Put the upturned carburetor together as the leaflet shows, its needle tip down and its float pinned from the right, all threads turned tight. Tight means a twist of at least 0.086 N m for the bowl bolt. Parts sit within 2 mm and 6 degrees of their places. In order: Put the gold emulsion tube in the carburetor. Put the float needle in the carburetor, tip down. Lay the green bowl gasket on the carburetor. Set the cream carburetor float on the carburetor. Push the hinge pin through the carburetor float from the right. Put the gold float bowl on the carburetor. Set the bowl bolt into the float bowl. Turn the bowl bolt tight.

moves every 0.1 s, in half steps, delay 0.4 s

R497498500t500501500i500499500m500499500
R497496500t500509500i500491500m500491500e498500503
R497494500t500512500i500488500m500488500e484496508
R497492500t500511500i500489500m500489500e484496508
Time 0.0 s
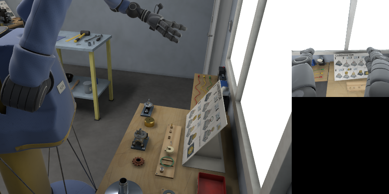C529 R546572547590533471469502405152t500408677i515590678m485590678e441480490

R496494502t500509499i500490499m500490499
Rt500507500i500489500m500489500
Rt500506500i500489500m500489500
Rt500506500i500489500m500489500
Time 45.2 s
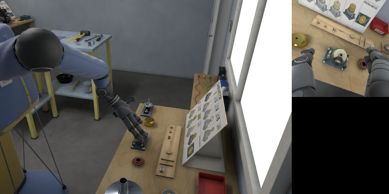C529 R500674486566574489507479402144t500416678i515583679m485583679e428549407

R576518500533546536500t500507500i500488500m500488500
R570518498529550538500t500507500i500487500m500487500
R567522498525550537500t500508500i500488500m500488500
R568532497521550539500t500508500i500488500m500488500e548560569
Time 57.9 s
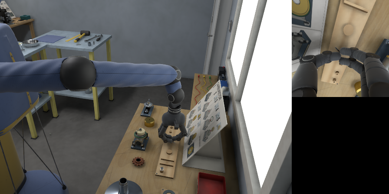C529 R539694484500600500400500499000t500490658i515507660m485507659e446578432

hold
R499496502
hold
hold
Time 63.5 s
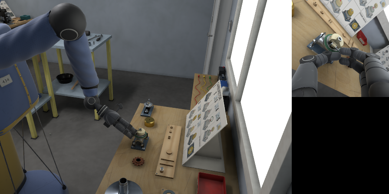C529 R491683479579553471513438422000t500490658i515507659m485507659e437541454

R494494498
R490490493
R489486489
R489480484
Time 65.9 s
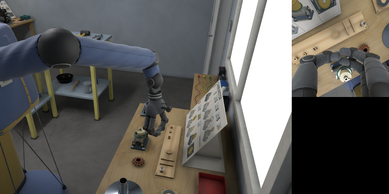C529 R522677476505599484424494436000t500490658i515507659m485507659e439559423

R529536518507534498500
R531532519504526498500
R527526518501514498500
R519522515
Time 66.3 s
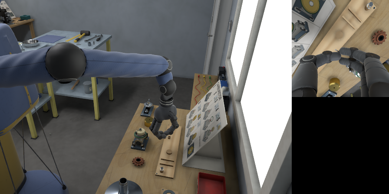C529 R530684479500600497405499468000t500490658i515507659m485507659e442569424

R511510509
hold
hold
hold
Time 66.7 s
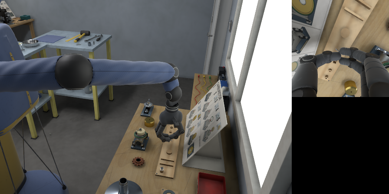C529 R537692483500600500401500484000t500490658i515507659m485507659e445576430

R498510503
R498522503500502500500
R498526503
R499520502
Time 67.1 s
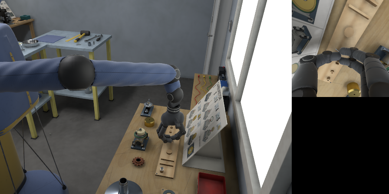C529 R537692483500600500401500484000t500490658i515507659m485507659e445576430

R497510500
hold
hold
hold
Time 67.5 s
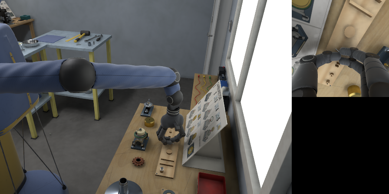C529 R537697483500600500401500485000t500490658i515507659m485507659e446580430

R498496503i500501500m500501500
Rt500495501i500505501m500505501
R498494503t500491501i500510501m500510501
Rt500490501i500511501m500511501
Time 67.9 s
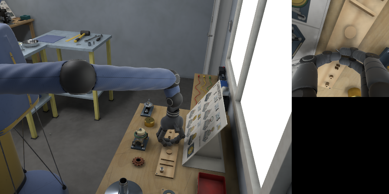C529 R537698483500600500401500485000t500490658i515507659m485507659e446580430

Rt500493500i500508500
hold
hold
hold
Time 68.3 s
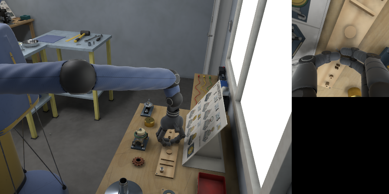C529 R537698483500600500401500485005t500485659i515513660m485513660e446580430

R499488502t500502500m500499500
R499476502500498500500t500504499i500498499m500498499
R496474502500492500500t500502500i500498500m500498500
R493478502500484500500t500502499i500499499m500499499
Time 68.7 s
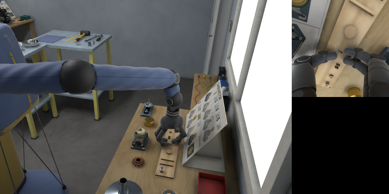C529 R537698483500600500401500485016t500480658i515519660m485519660e446580430

R492482504500478500500t500501500i500499500
R492486504500476500500t500499500m500499500
R492492504t500499501
R495496504500496500500
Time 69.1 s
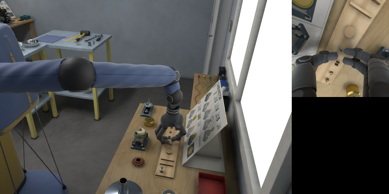C529 R537694483500600500402500478012t500483658i515517660m485517660e445577430

hold
R499496502
hold
hold
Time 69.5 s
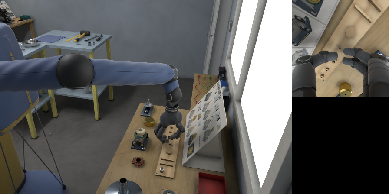C529 R535692484500600500405500468012t500482659i515517660m485516660e445575429

R499512502
R500528500
R500530500
R499522502
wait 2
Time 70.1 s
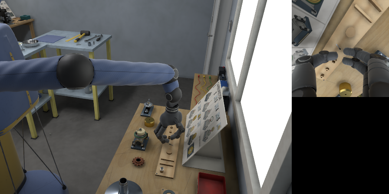C529 R536694483500600500405500468012t500482659i515517660m485516660e445577429

R499498502
hold
Rt500504500i500496500m500496500
Rt500505500m500495500
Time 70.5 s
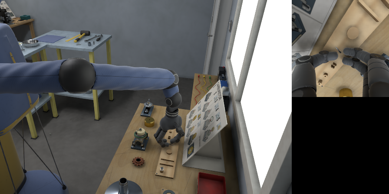C529 R536698483500600500405500468012t500482659i515517660m485516660e445579429

Ri500496500
Rt500504500i500496500m500495500
Rt500503500i500496500m500495500
Rt500503500i500496500m500495500
Rt500504500i500496500
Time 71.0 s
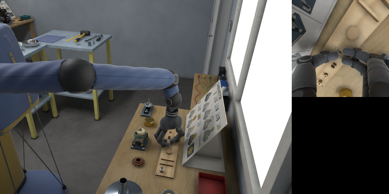C529 R536698483500600500405500468005t500486658i515514660m485513660e445579429

Rt500501500i500499500m500499500
Rt500501499i500499499m500499499
Rt500501499
Ri500499500
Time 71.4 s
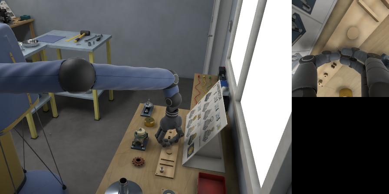C529 R536698483500600500405500468000t500490658i515509660m485507660e445579429

Rm500499500
hold
hold
R499488502
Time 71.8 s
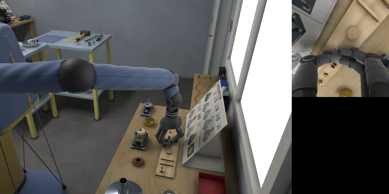C529 R536698483500600500405500468000t500491658i515508659m485506659e445579429

R499478502
R496474502
R496476502
R498484503
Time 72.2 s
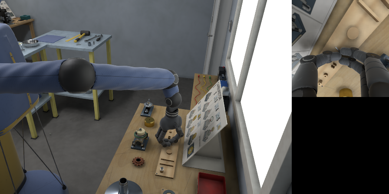C529 R536698483500600500405500468000t500491658i515508660m485506659e445578429

hold
hold
hold
R493474500498494496500e496480499
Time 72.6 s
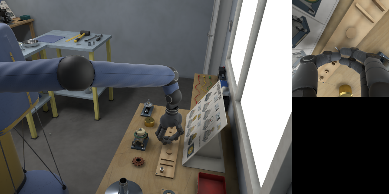C529 R536694483500600500405500468000t500491658i515508660m485506659e445576429

R487448500496486492500
R482426501492470484500
R473422499485454476500
R465428496480446474500
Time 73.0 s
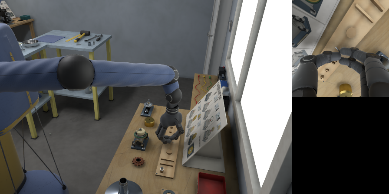C529 R536693483500600500405500468000t500491658i515508660m485506659e444574428

R458442495475442473500
R450460497471440472500
R442474493467442474500
R438484492463442476500e471442495
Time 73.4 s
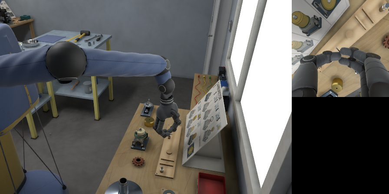C529 R532678483515599494418509443000t500491658i515508660m485506659e437557421

R436492491460444477500e480466493
R436496491456448479500e492492494
R437500490453452479500
R436504491449452481500
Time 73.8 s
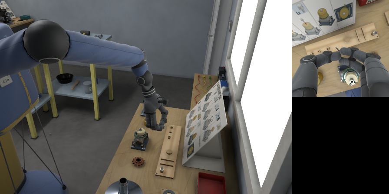C529 R520670480542589483458503409000t500491658i515508660m485506659e429542416

R432506493446458481500
R434516497449464484500
R443524499457472487500e528502598
R453532499465480490500e528504615
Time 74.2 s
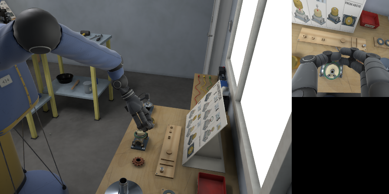C529 R508670477562575476490478403000t500491658i515508660m485506659e427537419

R459536501472486494500e527514612
R469534504482494497500
R476528505491498498500
R488516503
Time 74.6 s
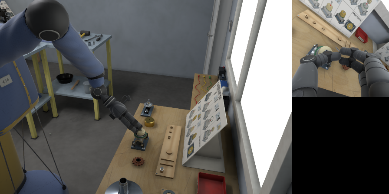C529 R495673476576558472510446416000t500491658i515508660m485506659e432535440

hold
R498498503
R498498503
hold
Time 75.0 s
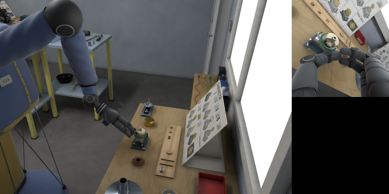C529 R489680476579553470514437424000t500491658i515508660m485506659e435539452

R504502505
R507506508497502500500
R505508506
R502506507
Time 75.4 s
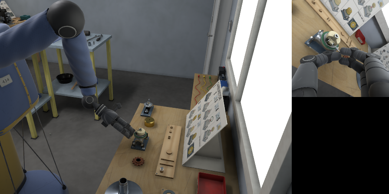C529 R489681477579553470513437424000t500491658i515508660m485506659e436539453

hold
hold
R499498502
hold
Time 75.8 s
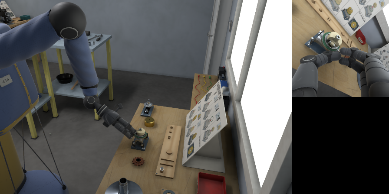C529 R491682477579553468513436424000t500491658i515508660m485506659e437541455

hold
R499498504
hold
R500498503
hold
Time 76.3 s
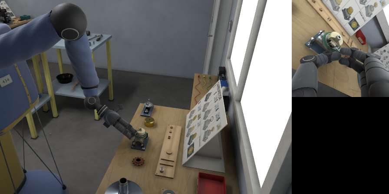C529 R491683478579553468513436424000t500491658i515508660m485506659e437541455

hold
hold
R498498503
R498498506
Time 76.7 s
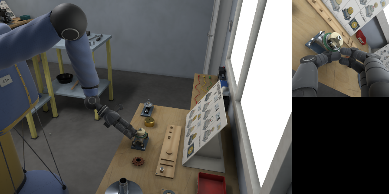C529 R492683478579553468513436424000t500491658i515508660m485506659e437542455

R498498506
R498498506
R498498506
R498498509
hold
R500498507
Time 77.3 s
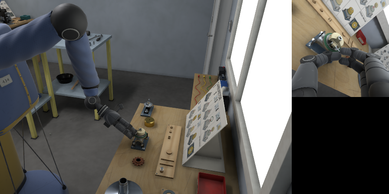C529 R491683479579553468513436424000t500491658i515508660m485506659e437542456

hold
hold
hold
hold
